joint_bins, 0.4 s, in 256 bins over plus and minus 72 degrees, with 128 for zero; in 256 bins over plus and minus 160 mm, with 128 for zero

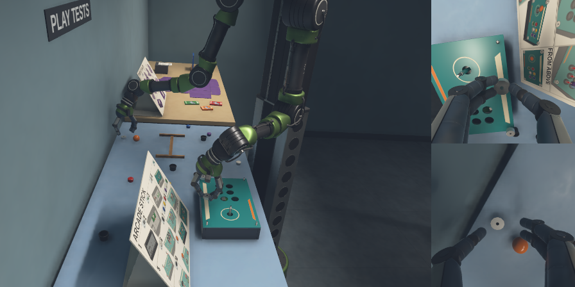R joints 40 11 68 37 -57 115, 481 -489 45, 0 0 -100, -98 -18 0, 57, tips 0 -37 145, 12 36 147, -12 36 147. L joints 17 -10 105 35 -74 119, 440 268 129, 0 0 -100, 77 -64 1, 17, tips 0 18 145, 12 -17 146, -12 -17 146. Torso joints 844. Base. Camera 964 1055 820, -50 -73 -46, -85 53 8

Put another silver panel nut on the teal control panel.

128 128 128 128 128 128 115 128 128 128 128 128 128 128 128 128 136 138 119 130 123 122 5 128 128 128 128 128 128 128 128 128 128 128 128 128
